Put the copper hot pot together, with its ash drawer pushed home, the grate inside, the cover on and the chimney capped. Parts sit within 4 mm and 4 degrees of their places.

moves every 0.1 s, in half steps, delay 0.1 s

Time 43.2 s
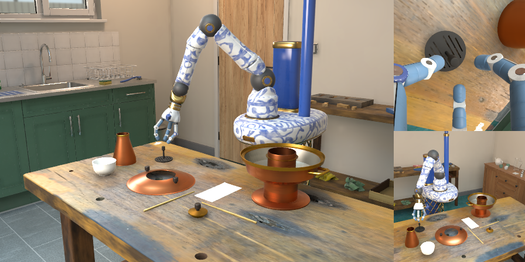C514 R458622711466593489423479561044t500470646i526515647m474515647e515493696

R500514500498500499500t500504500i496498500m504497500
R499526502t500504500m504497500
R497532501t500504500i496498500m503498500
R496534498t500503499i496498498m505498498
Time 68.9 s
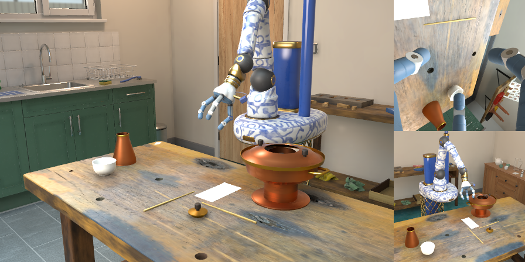C514 R506579618448579468420441486081t500451647i542524647m458524647e564471690

R415510566496518491500
R414512568494518494500
R416512569493518496500
R419512568493518496500
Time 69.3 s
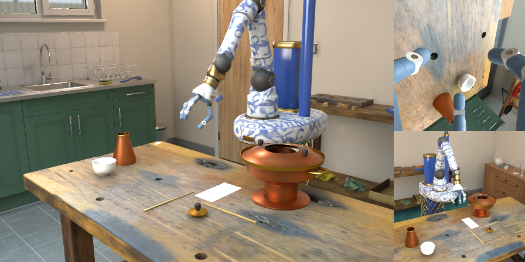C514 R487581633448581472416446500081t500451647i542524647m458524647e559472691

R418514569492518498500
R418514569492518498500
R419516570494520499500e448512517
R419516570494520499500e437516532
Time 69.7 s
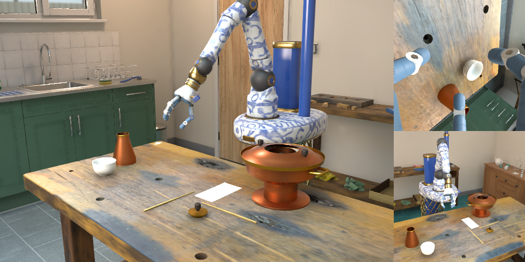C514 R471585646447581474415448512081t500451647i542524647m458524647e552473690

R418514569492518498500
R419514570495518497500
R419516570496518495500
R420518569497518494500
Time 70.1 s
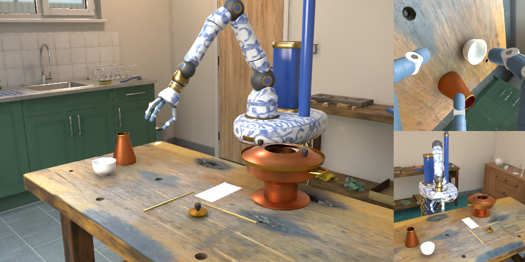C514 R452589662446581478417451527081t500451647i542524647m458524647e539477696

R421518571498520492500
R421518571497520489500
R422520574499518486500
R422522574500518484500
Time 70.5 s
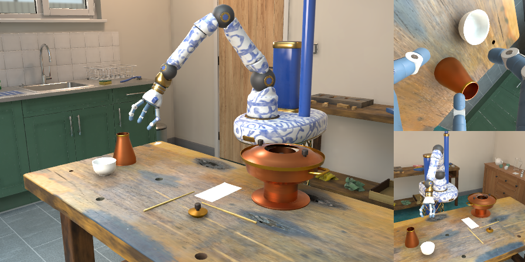C514 R434593678450585483418459540081t500451647i542524647m458524647e528484690

R424524575499518481500
R427526577499518477500
R435530574501518473500
R449530566501514473500
